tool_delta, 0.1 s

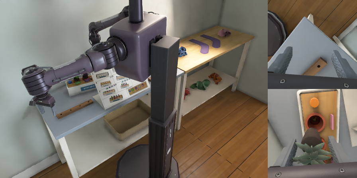R -306 797 1451, 1 100 1, 40 0 -92, 59. L -543 828 916, 0 100 0, -96 0 29, 75. Base. Camera 985, -2 59 81, 100 4 0

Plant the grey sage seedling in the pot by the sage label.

R456508513500499500496 L500500500500500500500 B500500500
